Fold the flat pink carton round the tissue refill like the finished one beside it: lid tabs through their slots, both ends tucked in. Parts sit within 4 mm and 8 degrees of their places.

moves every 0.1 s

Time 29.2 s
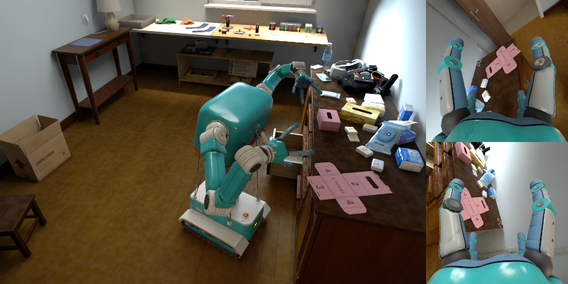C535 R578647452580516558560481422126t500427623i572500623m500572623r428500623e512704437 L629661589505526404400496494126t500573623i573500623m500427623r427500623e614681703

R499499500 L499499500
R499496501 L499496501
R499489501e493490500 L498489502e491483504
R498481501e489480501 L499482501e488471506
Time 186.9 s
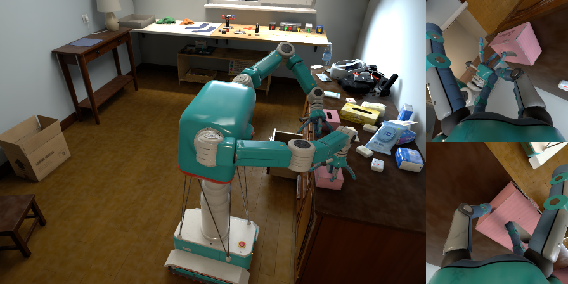C535 R640716487499600497524503597043t500477623i594500610m500533627r406500610e583653447 L633691534494557418504582557000t500506622i594500610m500494622r442500623e601622628

Rt500487501m500511500
Rt500491501m500512500
Rt500496501m500511500
Rm500506501
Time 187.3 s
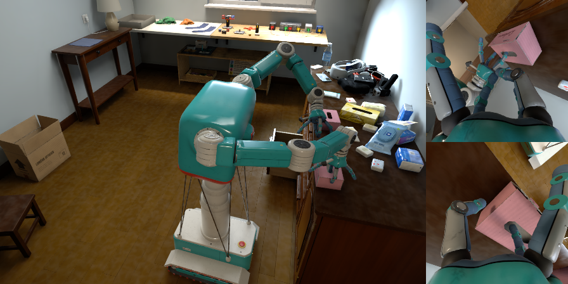C535 R640716487499600497524503597067t500466624i594500610m500546627r406500610e583653447 L633691534494557418504582557000t500506622i594500610m500494622r442500623e601622628

Rm500498501
Rm500492501
hold
Rm500493500
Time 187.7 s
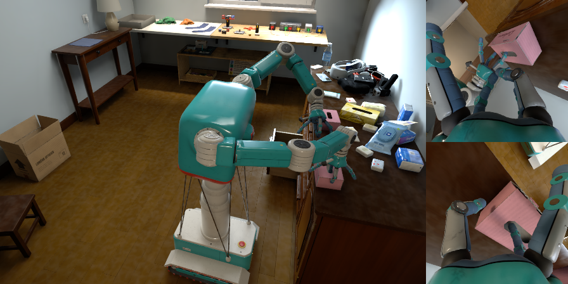C535 R640716488499600497524503597062t500466624i594500610m500541628r406500610e583653447 L633691534494557418504582557000t500506622i594500610m500494622r442500623e601622628

R499498500 Lt500509502i472500514m500489502r523500501
R499493500m500497500 Lt500531501i446500513m500467501r519500500
R499485500m500497500 Lt500536501i459500510m500460501r506500500
R499476500502501499500t500502500 Lt500537499i486500501m500460499r488500499
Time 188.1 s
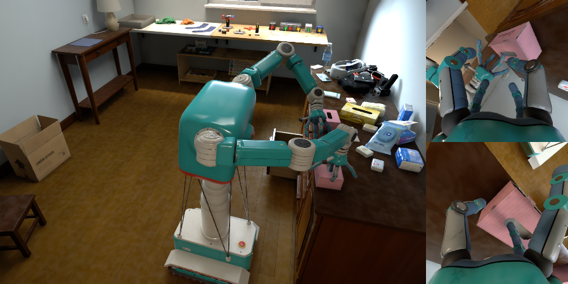C535 R640712487499600497524503597058t500466624i594500610m500537628r406500610e583652446 L633691534494557418504582557060t500537624i550500624m500463625r456500624e601622628

R498472498506501498500 Lt500533498i512500499m500466498r477500499
R497478494514503495500t500503499e494491458 Lt500528499i522500499m500470498r474500499
R495488490523504492500 Lt500518500m500480499
R494494487528505490500
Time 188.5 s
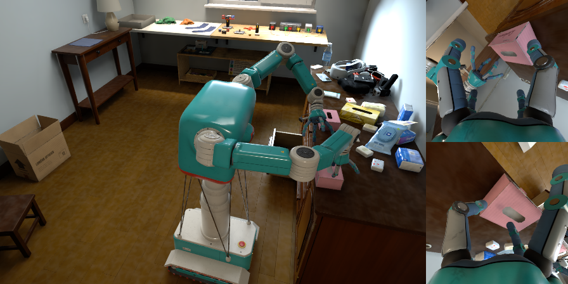C535 R639705485508597522528476593054t500470623i594500610m500536628r406500610e581649430 L633691534494557418504582557126t500570624i571500623m500429623r428500623e601622628

R494495487529505490500 Lt500505500i503500500
R493495488529505490500 Lt500502499
R493496489529505490500
R493497488530505490500e466537460
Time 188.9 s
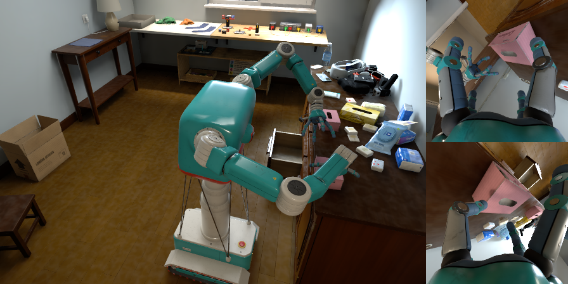C535 R637703481525576560528435571053t500470623i594500610m500536628r406500610e569662406 L633691534494557418504582557126t500572623i573500623m500428623r427500623e601622628

R494497489528505490500
R496498493517503493500
R498499498
hold
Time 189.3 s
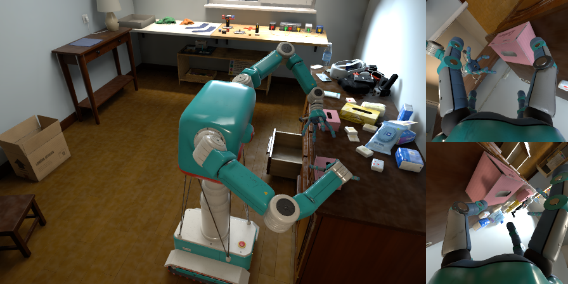C535 R636702479533560573524420555053t500470623i594500610m500536628r406500610e560672397 L633691534494557418504582557126t500572623i573500623m500428623r427500623e601622628

hold
hold
hold
hold
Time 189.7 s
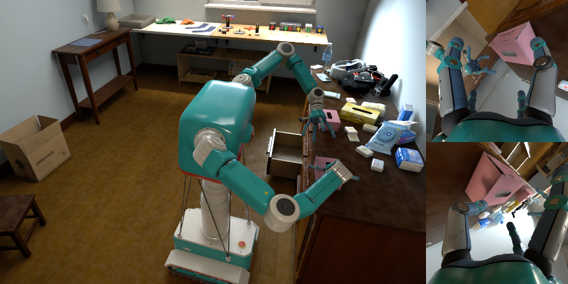C535 R636702479532560573524420555053t500470623i594500610m500536628r406500610e560672397 L633691534494557418504582557126t500572623i573500623m500428623r427500623e601622628

R499499501
hold
hold
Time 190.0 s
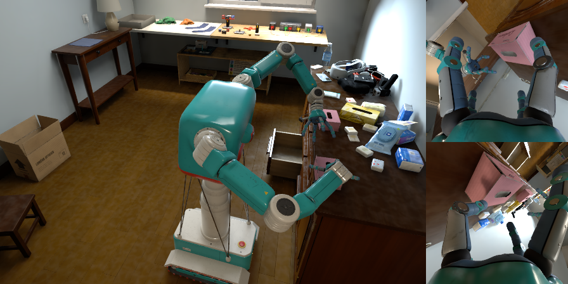C535 R636702479532560573524420555053t500470623i594500610m500536628r406500610e560672398 L633691534494557418504582557126t500572623i573500623m500428623r427500623e601622628

hold
hold
hold
hold
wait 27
done
